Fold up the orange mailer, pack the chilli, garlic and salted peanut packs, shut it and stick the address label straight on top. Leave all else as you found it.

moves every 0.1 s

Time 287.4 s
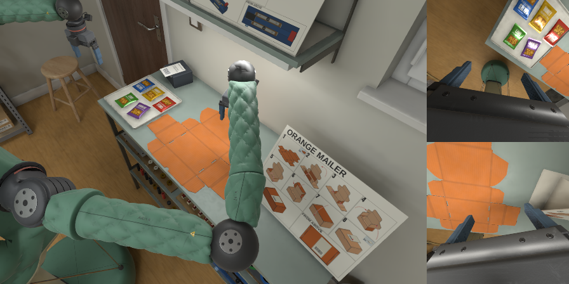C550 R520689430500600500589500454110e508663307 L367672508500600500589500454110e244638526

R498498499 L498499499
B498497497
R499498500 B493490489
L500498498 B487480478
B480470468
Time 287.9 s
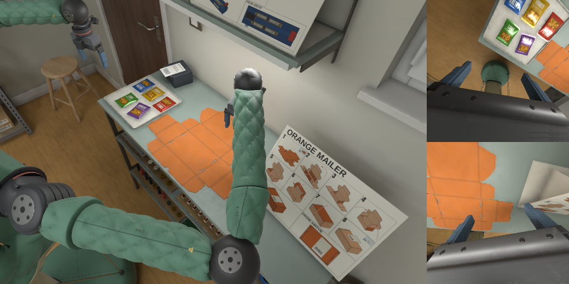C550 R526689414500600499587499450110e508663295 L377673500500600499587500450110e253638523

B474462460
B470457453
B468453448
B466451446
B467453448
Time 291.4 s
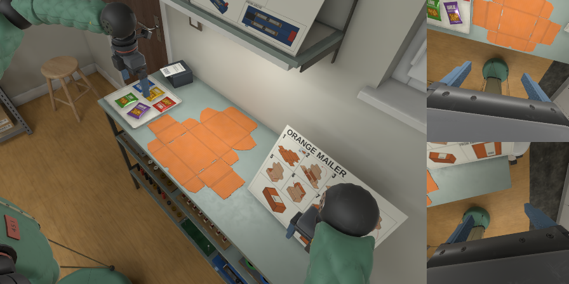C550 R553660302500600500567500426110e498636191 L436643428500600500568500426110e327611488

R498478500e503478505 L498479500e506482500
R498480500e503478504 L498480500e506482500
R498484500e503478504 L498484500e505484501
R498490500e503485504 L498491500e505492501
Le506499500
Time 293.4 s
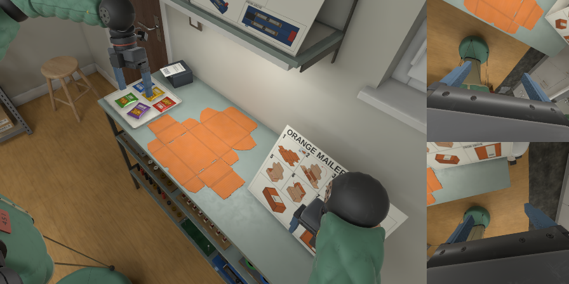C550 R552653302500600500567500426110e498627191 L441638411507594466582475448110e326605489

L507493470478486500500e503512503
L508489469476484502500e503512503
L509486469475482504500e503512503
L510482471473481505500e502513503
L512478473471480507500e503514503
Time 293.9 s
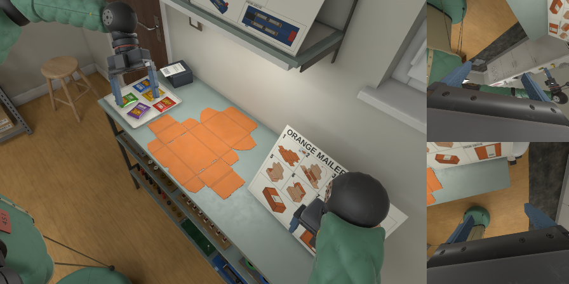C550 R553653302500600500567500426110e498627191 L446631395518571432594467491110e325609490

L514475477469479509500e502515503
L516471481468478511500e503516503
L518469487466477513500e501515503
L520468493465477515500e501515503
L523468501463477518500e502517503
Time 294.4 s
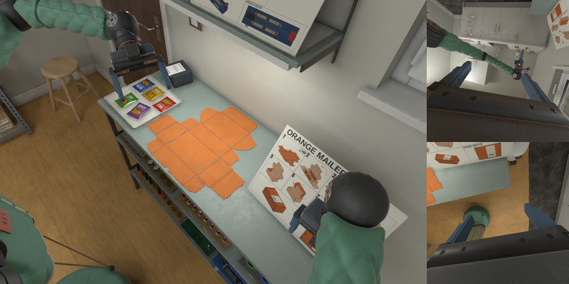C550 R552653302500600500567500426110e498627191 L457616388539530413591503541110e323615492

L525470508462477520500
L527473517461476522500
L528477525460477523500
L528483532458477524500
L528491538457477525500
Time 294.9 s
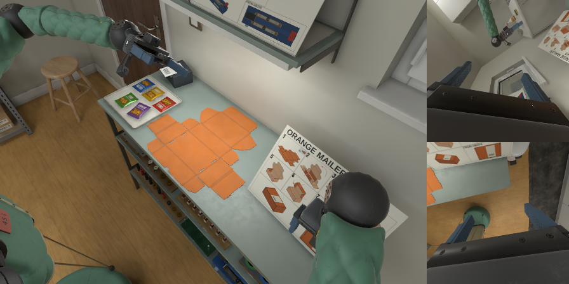C550 R552653302500600500567500426110e498627191 L473605399569494428553572545110e321623493

L526500543458477526500
L524510547457478526500
L520519548457478526500
L516530550458477527500
L510537548459477527500e501516501
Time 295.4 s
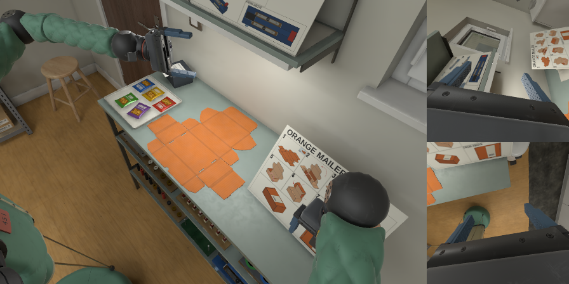C550 R553653302500600500567500426110e498627191 L485615424595496469499599485110e318629494

L505546546459477526500e499517502
L498552542461477526500e500515501
L492555536464477526500
L485558530465477525500
L479561526467476525500
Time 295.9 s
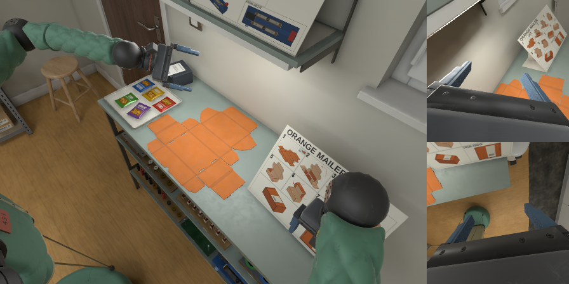C550 R552653302500600500567500426110e498627191 L482644444594534501480558421110e316637495

L473560520469477526500
L469555513473478525500
L465553509475478525500
L462550505477478524500
L460545501480479523500
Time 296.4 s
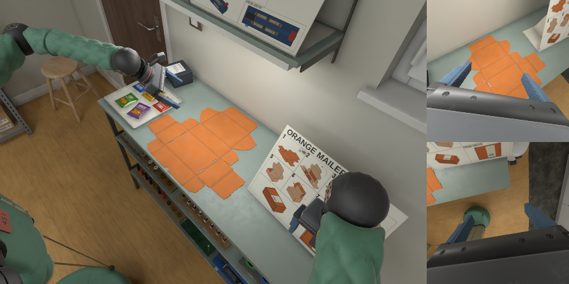C550 R552653302500600500567500426110e498627191 L465673450567574509503510401110e313642495

L458540498482481523500e501511500
L458534496485483522500e502512500
L460529494487484521500
L463523493489486519500
L465517493491487518500
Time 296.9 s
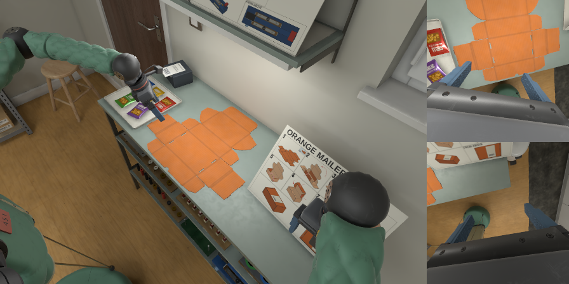C550 R553653302500600500567500426110e498627191 L444690447532595503533492406110e311645495

L466516493492489516500e501507500
L470512494494491514500e504510499
L473508494495492513500e503508500
L477506495496493511500e504504500
L481505496497495509500e504504500
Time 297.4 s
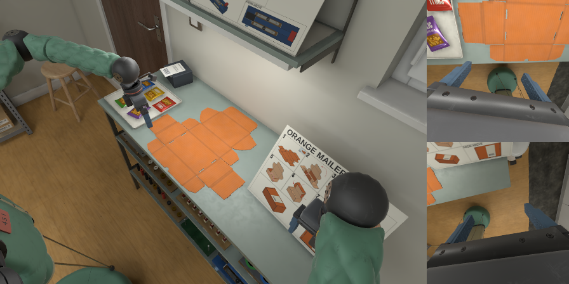C550 R552653302500600500567500426110e498627191 L430696444509600497550493414110e309648495

L486502497498496507500e504505500
L490501498498497505500
L493500499
L496500499500500501500
hold
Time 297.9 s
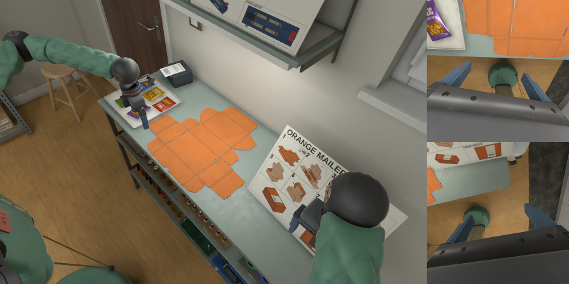C550 R552653302500600500567500426110e498627191 L427697443503600496553495415110e309649495

L499499500
hold
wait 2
L498498500
L497497500
hold
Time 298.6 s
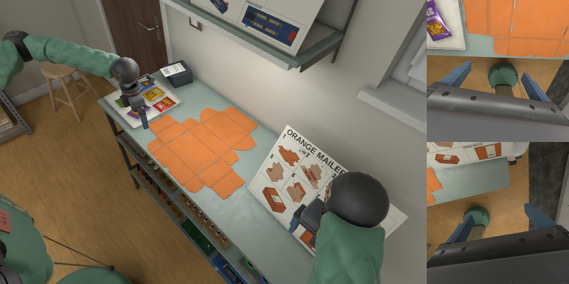C550 R552653302500600500567500426110e498627191 L427696443503600496553495415110e309649495

hold
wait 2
R497499502501500500500
R495500506502501501500
R493501510503503502500
R491502514505503503500
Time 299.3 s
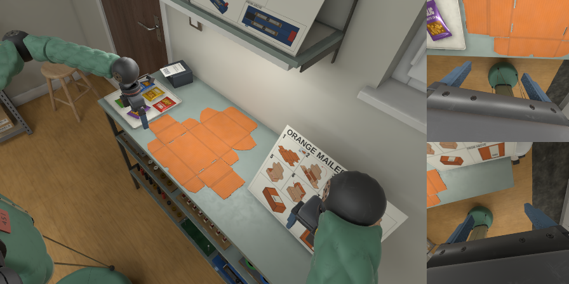C550 R551654305498600504565504424110e498626191 L427696443503600496553495415110e309649495

R488503518506504504500
R485504522507506506500
R483504526509507507500
R480504530510508508500
R478503533511510510500
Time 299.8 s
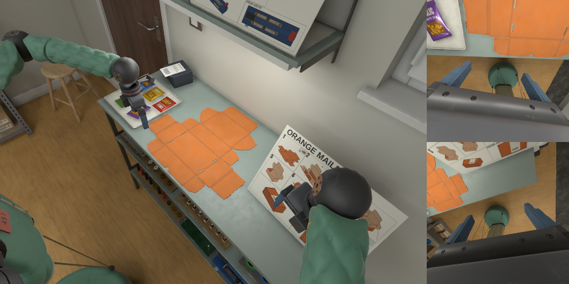C550 R543657319487597519554523419110e500627193 L427697443503600496553495415110e309649495

R475502536512511512500
R472501539512513515500e507496512
R470499541512514518500
R469496542512516520500
R468494543511518522500
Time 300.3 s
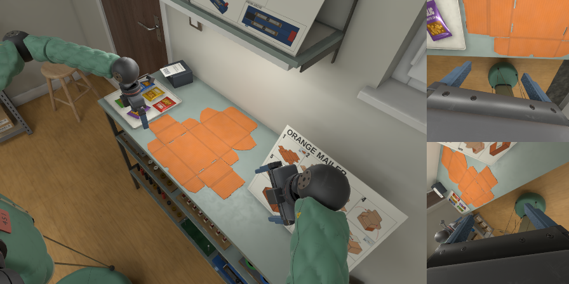C550 R529658340468583545519553417110e502627197 L427697444503600496553495415110e309649495

R467491545510520526500
R469488545509521529500e509499515
R471486545508522532500e509499515
R473484544506523535500
R477484542504524538500
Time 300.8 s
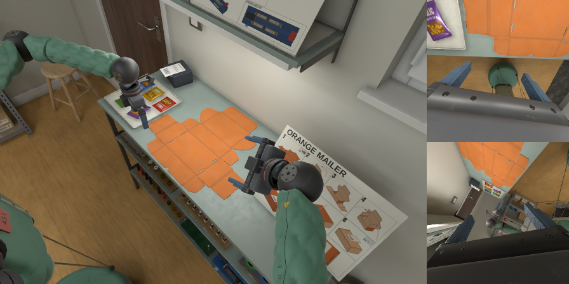C550 R514652364452552571455555430110e506627202 L427697444503600496553495415110e309649495

R483484541502524540500
R489485539500525543500
R494488537499525546500
R500493535497525547500
R505500532495525549500
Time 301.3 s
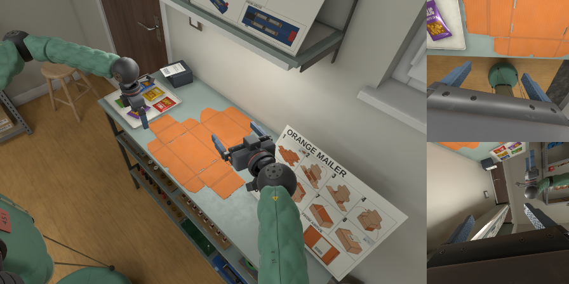C550 R512647385463517591407492464110e510630209 L427697443503600496553495415110e309649495

R510507529493525550500
R513516526491526552500
R514523523490526554500
R513529518490526553500
R512533515489526553500
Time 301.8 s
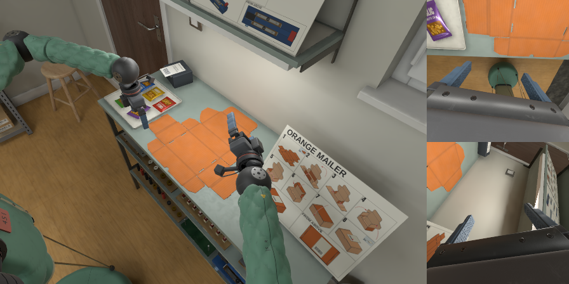C550 R520659397497513599452413510110e513635216 L427697444503600496553495415110e309649495

R507534511488526551500
R502533508488525548500
R496531505489525546500
R491529502489525544500e508502524
R487526499489524541500e508498523 Le504502500
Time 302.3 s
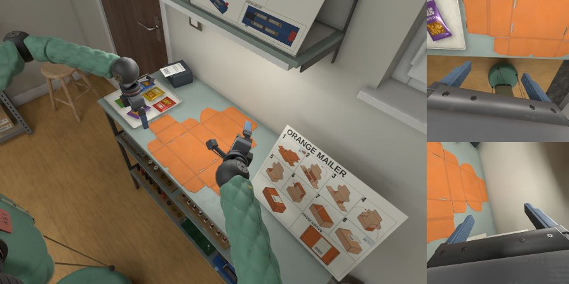C550 R520676400519540590545415528110e517637224 L426697443503600496553495415110e309649495

R483523497489523538500e507497525
R479521494489523535500e507496524 Le503499500
R476522491488523533500
R474518489487523531500
R472520486486523528500
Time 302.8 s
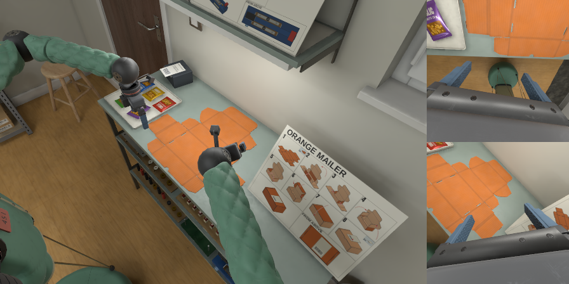C550 R508688396519570569593465509110e520636233 L426697443503600496553495415110e309649495

R472516484485522525500
R471513482485521522500
R470512481485520520500
R470510479485519518500
R472507479486518515500
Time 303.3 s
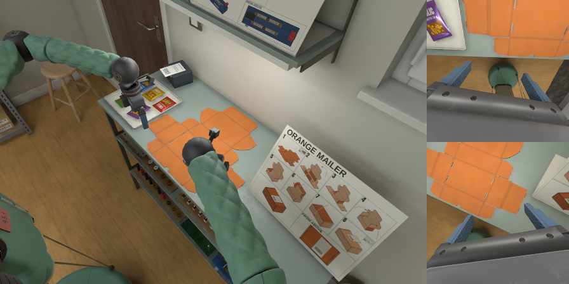C550 R493696386510590542597501476110e522635241 L426697444503600496553495415110e309649495

R474504480486516512500
R475503479486515511500
R477501480487513509500
R480499482488511507500
R482498484489510506500
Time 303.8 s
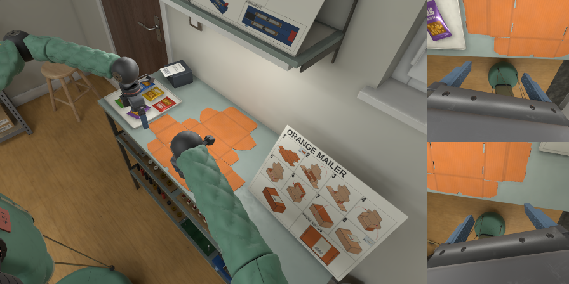C550 R481697375501598518587508451110e523634246 L426697444503600496553495415110e309649495

R484498485490509505500
R486498486491508504500
R488498488492506503500
R491498490494505502500e501505510
R493498493496503501500
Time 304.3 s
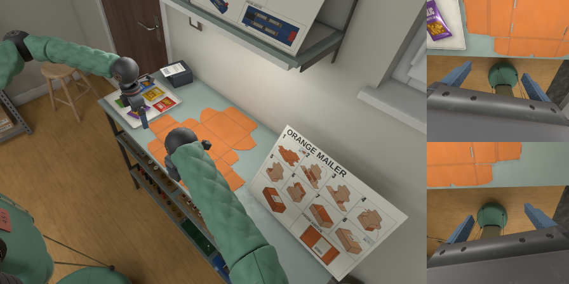C550 R475697369496600505580506440110e523633250 L426697444503600496553495415110e309649495

R495498495497502501500
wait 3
R499499499
hold
R499498498
hold
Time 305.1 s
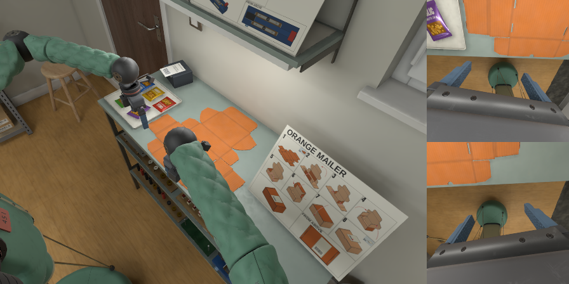C550 R474697368496600503579505439110e523633250 L426697444503600496553495415110e309649495

hold
R501499502 L501499501
R512499517 L513500511
R525500533 L526501523
R532503542e503501536 L532504528
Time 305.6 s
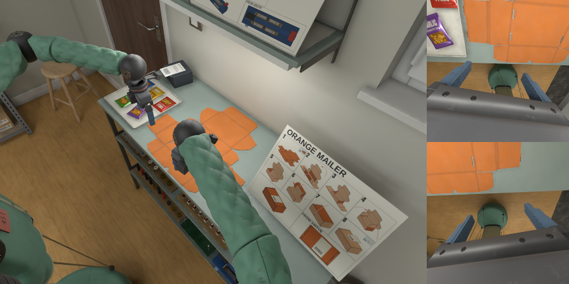C550 R482697378496600503579505439110e524634255 L434697450503600495553495415110e313649495

R533505544 L533507529e526502499
R531506542 L531509527
R530507541 L530509526
R529510541e500506540 L530514524
R529515542 L530519522
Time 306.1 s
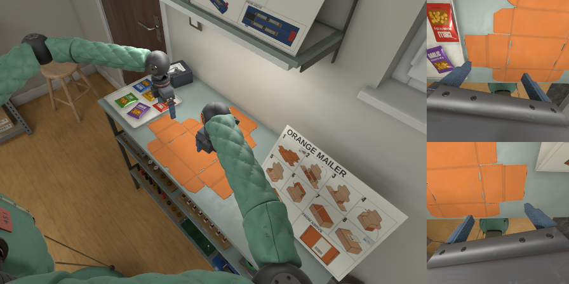C550 R499702400495600502579505439110e525635273 L451704464502600495553495415110e325651494

R528520541 L529524520
R525526540501500499470 L528527519500499500470
R521531536e496519540 L524531515
R516536532e494519538 L520534509
R509543524e494525534 L515538504e521519493
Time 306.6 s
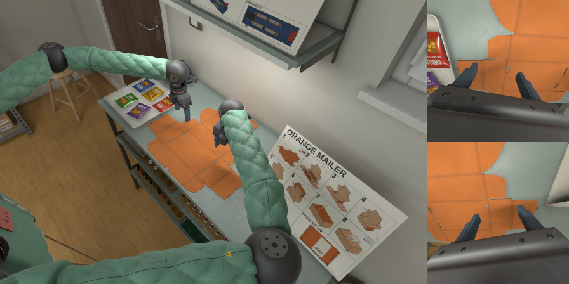C550 R511719420496600503579505439080e523642292 L465721472502600495554494416080e337659491

R503544515e494528527 L510537501
R500530507e496519516 L505523499501500499500
R499511501
hold
hold
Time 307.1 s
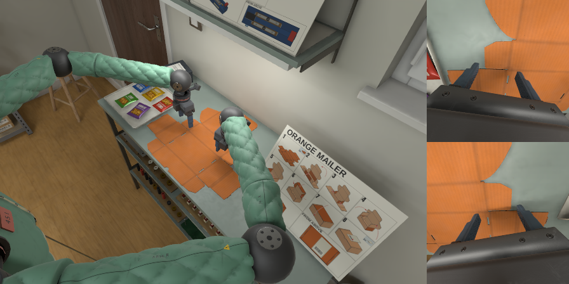C550 R512729423496600503579505439080e523648297 L467730473503600495554495416080e339663490

hold
hold
R500500500 L501500499
R500500500 L501500499
hold
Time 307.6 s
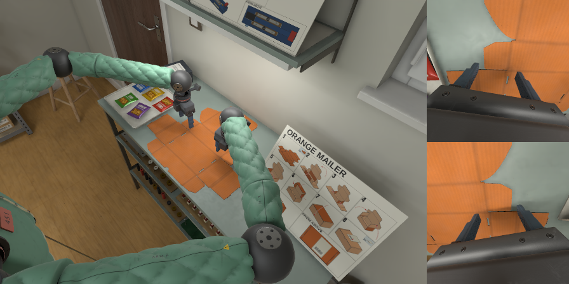C550 R512730423496600503579505439080e522648297 L467730473503600495554495416080e340663490

R500498499
hold
hold
R497509498 L498509497
R495519497 L497518496
R496518498 L498518496
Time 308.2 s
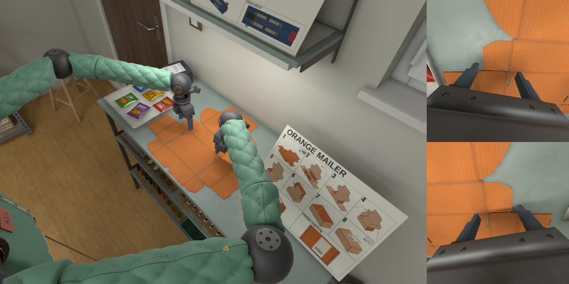C550 R511734423496600503579505439080e522651297 L467734472503600495554495416080e340666490

R498510499 L500509497
R498504495 L499503494
R498500490 L499500490
R498499488500500501500 L499499487
R499499488 L500499486
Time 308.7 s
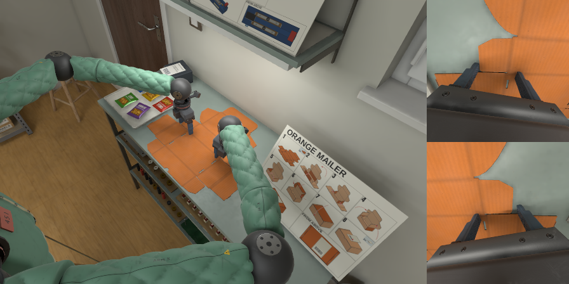C550 R510737420496600503579505439080e523652294 L467737468503600496553495416080e340667489

R499499489 L500499487
R499499490 L500499488
R499497493e500499501 L500497493
R502494497e499499506 L500494499e508500498
R507490504 L503490508e509496498
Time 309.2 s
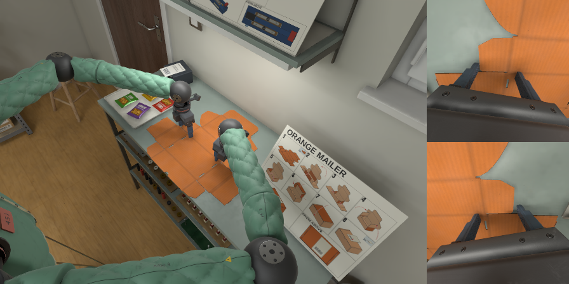C550 R511736416495600503579506439080e523651291 L467737464503600496554495416080e341667489

R511489508 L506489513e510495498
R507494506 L504494509e512502497
Le509504497
hold
hold
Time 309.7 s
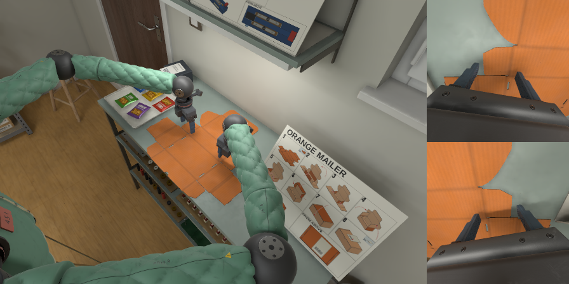C550 R514734419495600503579506439080e523650293 L469734468503600495554495416080e342665489

hold
hold
R499498499 L499498500
hold
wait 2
R499502500 L499502500
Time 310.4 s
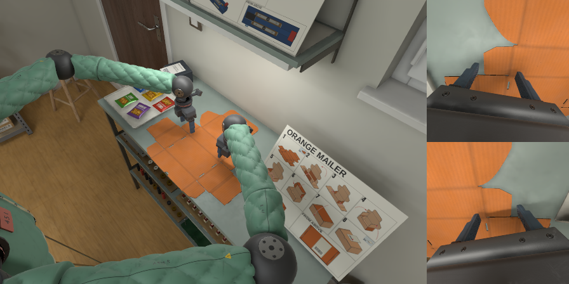C550 R514734418495600503579506439080e523650292 L469734468503600495554495416080e342665489

R499506500500501499500 L499507500500501500500
R499508500 L500508499
R498506501 L501506498
R495503504 L503503495
R492500506 L505500492
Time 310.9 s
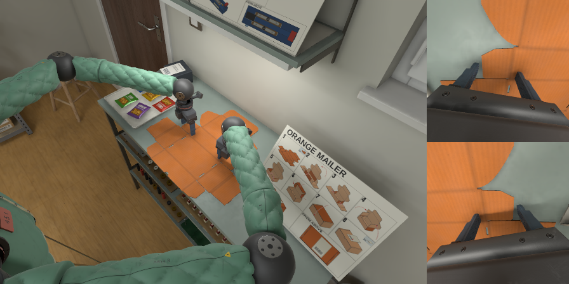C550 R513737419496600503578505438080e523652294 L470737468503600496553495415080e343667489

R493499505 L505499493
R496498503
R497497502 L502498497
R496496502502499500500 L501497496500500498500
R496495502507499496500 L501495496504500492500
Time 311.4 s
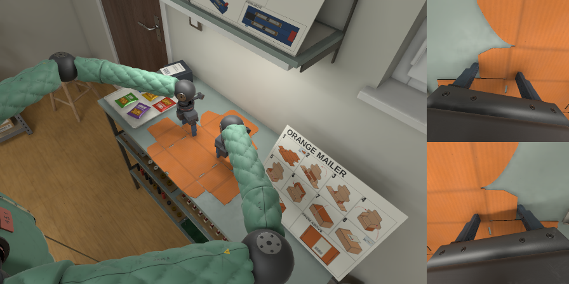C550 R513737420497600503578504438082e523652295 L471737467502600497554496416082e344667488

R496494502513500492500 L501494496507500486500
R495493502517500489500e503502484 L501493495509500483500e482502504
R495493502517501489500 L502493495510499483500e484504503
R497494505512507492500 L505493497508493487500e495506500
R499494508507514495500 L508494498504487492500
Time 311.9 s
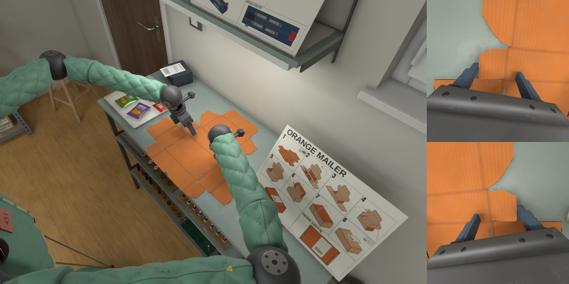C550 R512734421516596525575504434081e524651286 L471734466526595514558496418081e335667491

R499492509504514497500 L508493499502487496500
R498489508503510499500 L507490497501490497500
R494484509503505500500 L508484492500495498500
R489482510 L509482488499498498500
R486484513 L512485484
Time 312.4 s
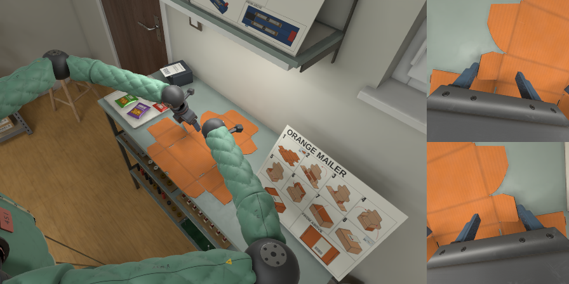C550 R512728425524594525564504423081e524649290 L475728466527594522570497429081e339666490

R484489515501499502489e497499518 L513490483497501499489
R486492513502497508500 L512491485492503498500
R488492510504496514475 L509491487486504496475e502508498
R490496508506496517500 L507495489483504495500e498513498
R491501506507497517485 L505501491482503495484e497519497
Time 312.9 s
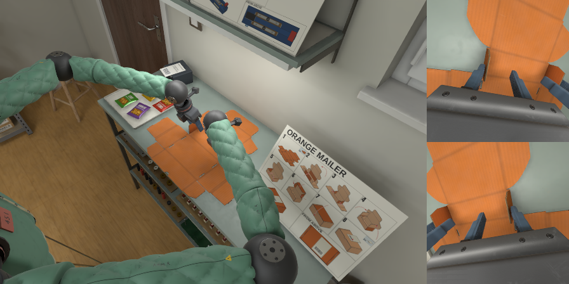C550 R505725431507595530566519427055e523651291 L481725458531595504566481427055e341668489

R494506504506498518500 L504506493482503495500e494521497
R495508504506497518500 L503508495482503495500
R495510505506496517500 L504510495482503496500
R494511505505496516500 L505512494483504497500
R494511505502496513500 L505511494488504499500
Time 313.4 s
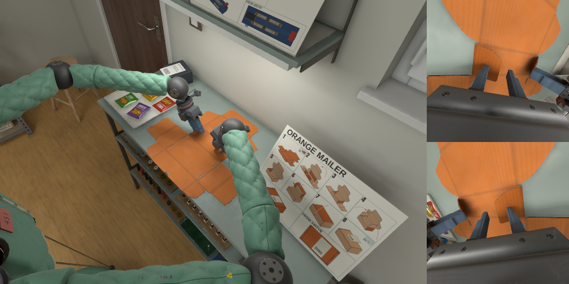C550 R502729434476589539560546434040e523663287 L483730455537589471560454434039e337678488

R495510504499496509500 L503510495491504502500
R496506502498497504500 L501506497
R499498499 L499499499500501501500
R502484496495500496500 L496484502505501505500
R506469492490500491510e502469516 L492469506510500509511
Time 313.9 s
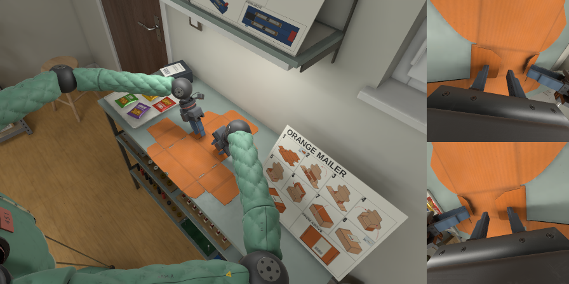C550 R502731434468588535559547434040e522665289 L484731455531589465559454434040e340679487

R511461487488500488500 L487461512513500511500e516462505
R514465479487500487500 L479465517513500512500
R510477464489498490500 L466476514510502510500
R505489451493495493530 L452490509508505507529
R504498444494494494500 L445498508506506505500
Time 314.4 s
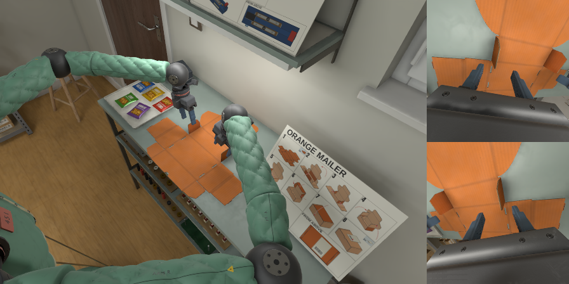C550 R507717419485597516568522430071e524648284 L469717462514598484563478425071e336664491

R505499445495494494500e503494467 L446499508506506504500
R506508446495494495500e502498468 L446507511506506505500e466496505
R508516449494494495500e501503471 L450516513505506505500e469498503
R510524453494494495500e500506474 L454524514505506505500
R510528458495494495500e499509478 L458528514505506504500e475507500
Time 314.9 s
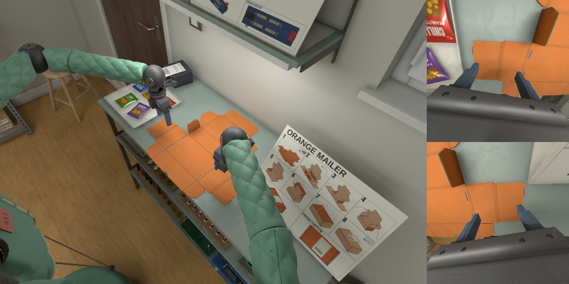C550 R511724392494600506577509436080e525647264 L442724468505600493555491417079e314662494

R506517475e499509491 L475517508503504503500
Re500502500 L491504503
R499501498
hold
hold
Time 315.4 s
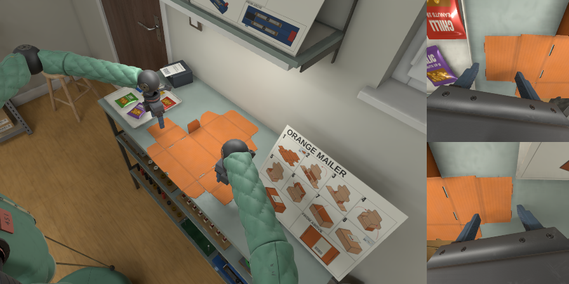C550 R512728386496600503579505438080e525648260 L436728471502600496553495415079e310663494

hold
R500513499e500504510 L499514499e507505498
R502527499 L500527499500499499500e508510497
R501525500 L501525498
R499514501 L501513498
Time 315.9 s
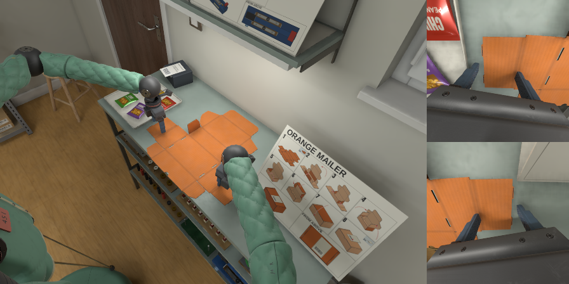C550 R513737385496600503579505438080e525650261 L436737470503600495553495416079e310665493

R495502504 L503503496
R492500506 L505501493
R493499505 L505500493
L503499496
R498498501 L502498497
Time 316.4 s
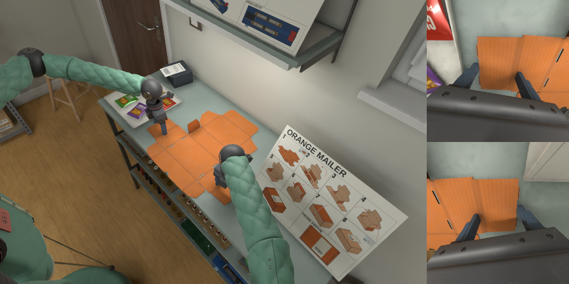C550 R511737387497600503578504438081e525651263 L437737469502600497554496416081e313666493

R498497501502499500500 L502497497500501498500
R498495501507499496500 L501496497503501492500
R497494501513500491500 L501494496507500486500
R496493501516501489500 L500493496510500483500
R497493501516502489500 L501493497510498483500
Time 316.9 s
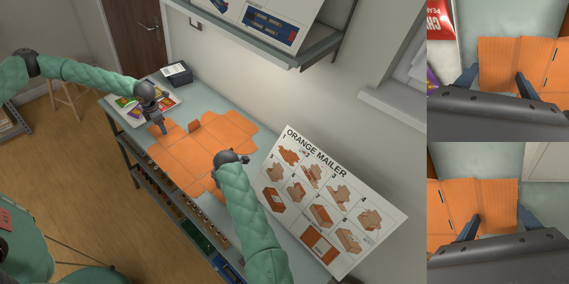C550 R512736387508598517578504438081e524651256 L438736469518598507554496416081e305666493

R498493504512507492500 L504493498507492488500
R500493506507513495500e500502506 L507493499504486492500e505503500
R501490507504514498500 L508489500502486495500
R499484507503511499500 L507483499501490497500
R494472507 L507471494501495498500
